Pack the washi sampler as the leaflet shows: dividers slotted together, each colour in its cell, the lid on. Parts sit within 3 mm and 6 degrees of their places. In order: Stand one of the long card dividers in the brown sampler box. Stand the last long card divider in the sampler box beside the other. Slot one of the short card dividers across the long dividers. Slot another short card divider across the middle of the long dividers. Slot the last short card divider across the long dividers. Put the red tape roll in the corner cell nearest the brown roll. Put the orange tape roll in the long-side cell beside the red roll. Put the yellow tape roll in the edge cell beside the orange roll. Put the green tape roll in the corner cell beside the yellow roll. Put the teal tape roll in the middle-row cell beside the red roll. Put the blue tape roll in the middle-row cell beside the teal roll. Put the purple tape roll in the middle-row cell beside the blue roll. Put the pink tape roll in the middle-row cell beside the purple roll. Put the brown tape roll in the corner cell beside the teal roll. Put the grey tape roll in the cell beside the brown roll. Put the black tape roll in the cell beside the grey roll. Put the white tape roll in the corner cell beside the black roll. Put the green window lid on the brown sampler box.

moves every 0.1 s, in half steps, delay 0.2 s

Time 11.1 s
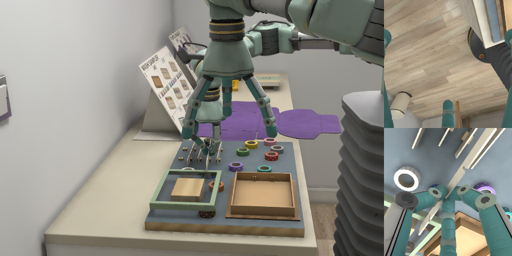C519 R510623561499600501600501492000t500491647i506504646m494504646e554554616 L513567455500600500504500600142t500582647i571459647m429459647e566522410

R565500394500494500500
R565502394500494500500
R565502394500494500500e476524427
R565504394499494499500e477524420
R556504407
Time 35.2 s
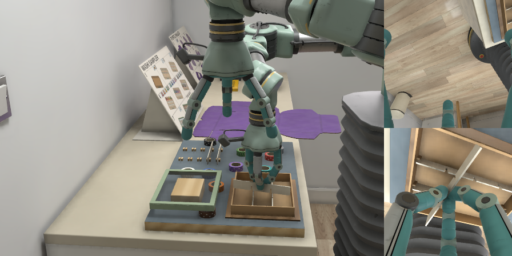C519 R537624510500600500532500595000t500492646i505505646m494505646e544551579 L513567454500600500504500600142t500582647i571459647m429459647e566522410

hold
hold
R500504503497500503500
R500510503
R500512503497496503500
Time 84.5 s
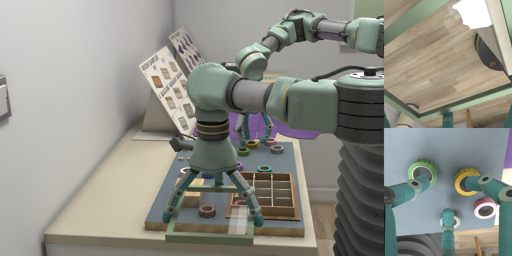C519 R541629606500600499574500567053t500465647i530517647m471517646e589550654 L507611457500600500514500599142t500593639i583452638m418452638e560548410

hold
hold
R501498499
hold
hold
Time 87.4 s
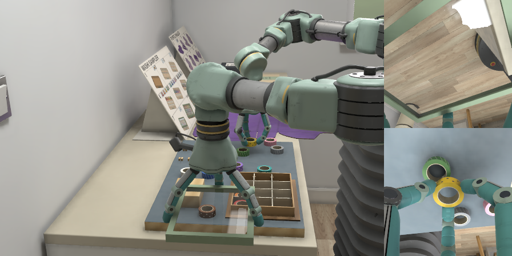C519 R539627594501600500574500568034t500475646i523513646m480512646e580550648 L506611457500600500514500599142t500592639i582452638m418452638e560548410

R482490386500496500500
R480492384500496500500
R480494384
R480494384499496501500
R483496384
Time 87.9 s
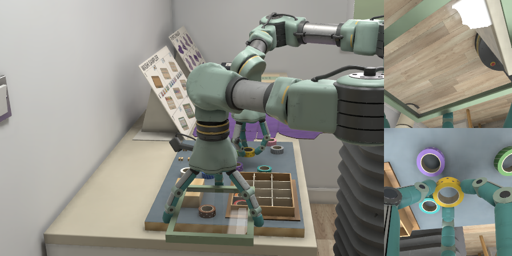C519 R534625565500600500571499570034t500475646i523513646m480512646e559551626 L506611457500600500514500599142t500592639i582452638m418452638e560548410

R483498384499496501500
R482500386
R480502390500496500500
R487504413
R493506441
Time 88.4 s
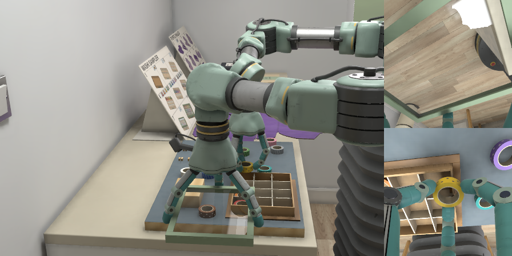C519 R529625538500600500570500572034t500475646i523513646m480512646e548552602 L506611457500600500514500599142t500592639i582452638m418452638e560548410

R498510473
R500514492m507495497
R501512501
hold
hold
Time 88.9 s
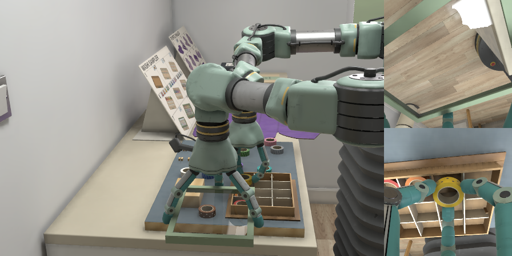C519 R528627528500600500569499572034t500475646i523513646m479512646e546554594 L506611457500600500514500599142t500592639i582452638m418452638e560548410

hold
hold
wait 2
R502496504
hold
hold
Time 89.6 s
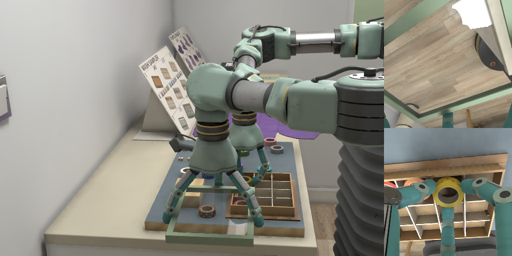C519 R528628528500600500569500572034t500475646i523513646m479512646e546555594 L506611457500600500514500599142t500592639i582452638m418452638e560548410

R503498503
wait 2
R504500501t500503499i496498499m504497499
Rt500499500i499500500m501500500
R503500500t500499500i501501500m499501500
R503498500t500497500i502501500m498501500
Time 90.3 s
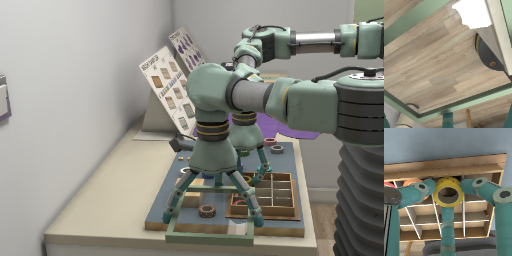C519 R528628528500600500569500572036t500474647i523513646m479512646e546555595 L506611457500600500514500599142t500592639i582452638m418452638e560548410

R503492500t500496500i503502500m497502500
R503486503t500493500i506503500m493504500
R503482514t500494500i505502500
R505484532i503502500m495503500
R509488563
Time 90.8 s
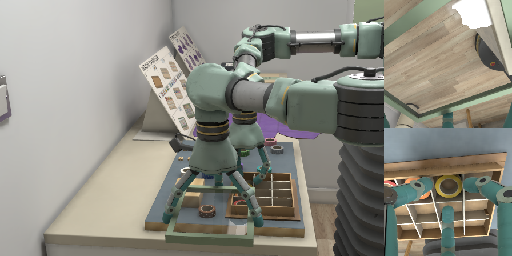C519 R528627528500600500569500573047t500468647i527516646m474515646e546554595 L506611457500600500514500599142t500592639i582452638m418452638e560548410

R511492590
R513494609i501500500
R513494611
R514496610
R514498610
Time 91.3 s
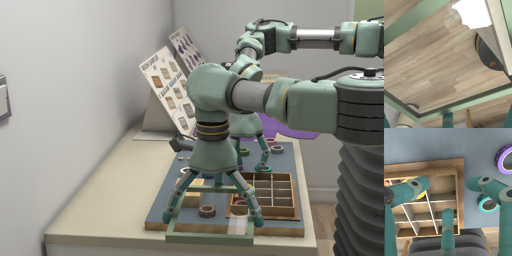C519 R529625547500600500569500572053t500465647i530517646m470517647e552551613 L506611457500600500514500599142t500592639i582452638m418452638e560548410

R514502610
R513504611
R513508609
R513510611
R514510610
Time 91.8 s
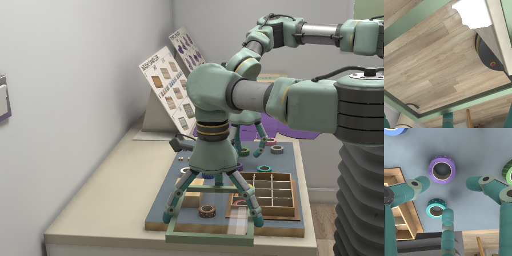C519 R531626572500600500569500573053t500465647i530517646m470517647e564550633 L506611457500600500514500599142t500592639i582452638m418452638e560548410

R513510606
R509512583
R507512556
R505508527
hold
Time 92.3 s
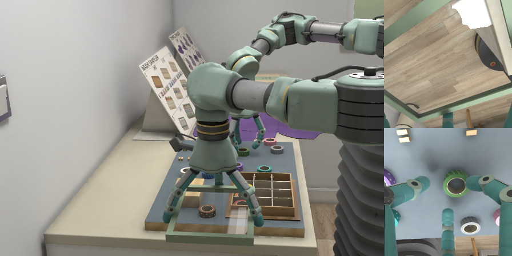C519 R533629593500600500569500572053t500465647i530517646m470517647e577551646 L507611457500600500514500599142t500592639i582452638m418452638e560548410

R501498501
hold
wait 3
R503498497
hold
hold
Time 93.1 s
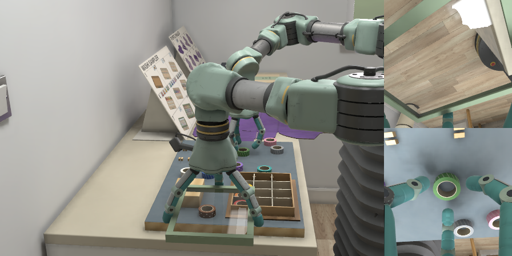C519 R533630595500600500569500572053t500465647i530517646m470517647e578551646 L506611457500600500514500599142t500592639i582452638m418452638e560548410

hold
R501512499t500504500i497498500m504498500
R503526497t500508500i493496500m506496500
R504526498t500504499i495498499m505497499
R503514500t500502500i498499500m502499500
Rt500504500i496498500m504498500
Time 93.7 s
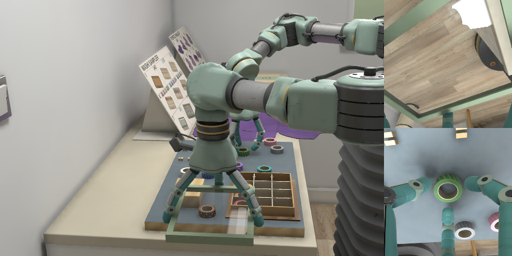C519 R533633594500600500569500573044t500471647i526515646m474515647e577553646 L506611457500600500514500599142t500592639i582452638m418452638e560548410

R501496501t500504501i497498501 Lt499498501i494503504m507502504
R503488500t500504500i497498500
R503480500t500502499i497498499m503498499
R501474499t500505497i493496496m507496496
R503474497t500509496i488493494m512493494
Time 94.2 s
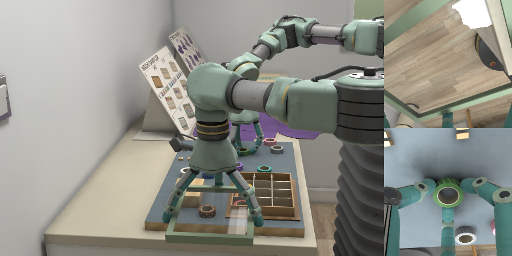C519 R533634594500600500569500573037t500474647i523513647m477513647e577554646 L506611457500600500514500599142t500593639i582452638m418452638e560548410

R501478487i489494495
R499480472m510494496
R496480441e458488463
R494478414
R493480397
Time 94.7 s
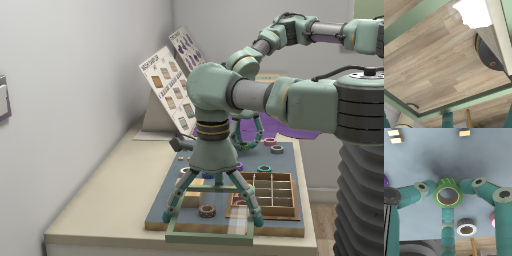C519 R533629592500600500569500572034t500475646i522512646m479512645e576551645 L507611457500600500514500599142t500593639i582453638m418452639e560548410

R493482394
R495484393
R493488394
R493492394
R493496394
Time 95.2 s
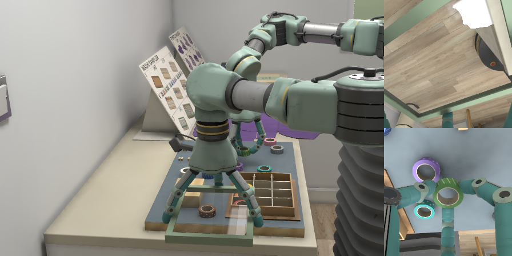C519 R532625571500600500569500573034t500475646i522512646m479512645e563549632 L506611457500600500514500599142t500593639i582453638m418452639e560548410

R493498394
R493500397
R495504421 Li493502503m506503503
R499508446
R499510475
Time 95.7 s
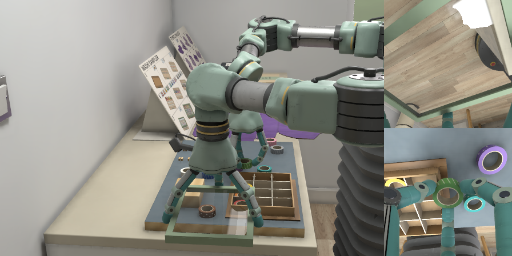C519 R530625546500600500569499572034t500475646i522512646m479512645e551551612 L506611457500600500514500599142t500593639i582453638m418452639e560548410

R501512490
hold
R503504503
hold
R503498503
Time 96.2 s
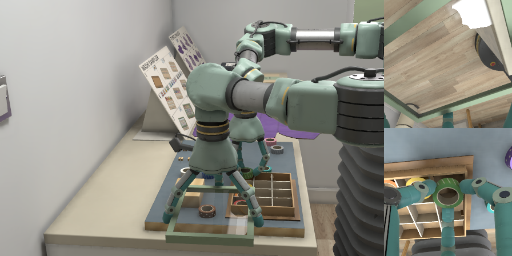C519 R529627539500600500569500573034t500475646i522512646m479512645e549553605 L506611457500600500514500599142t500593639i582452638m418452638e560548410

hold
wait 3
R502496504
hold
hold
hold
